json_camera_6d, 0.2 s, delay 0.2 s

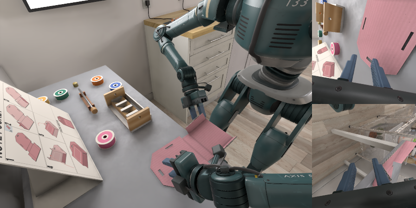R 181 74 704, 26 96 -13, 45 -23 -86, 36. L 42 187 505, -45 13 88, 46 88 10, 32. Camera 1293, -9 -77 -63
{"right": {"position": [0.181, 0.074, 0.704], "rotation": [0.858, -0.165, 0.486, 0.445, -0.233, -0.865], "gripper": 0.036}, "left": {"position": [0.042, 0.187, 0.505], "rotation": [0.766, -0.452, 0.456, 0.458, 0.883, 0.104], "gripper": 0.032}}

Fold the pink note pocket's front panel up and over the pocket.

{"right": {"position": [0.182, 0.075, 0.703], "rotation": [0.862, -0.160, 0.480, 0.441, -0.230, -0.868], "gripper": 0.036}, "left": {"position": [0.043, 0.195, 0.512], "rotation": [0.772, -0.448, 0.452, 0.454, 0.885, 0.101], "gripper": 0.032}}
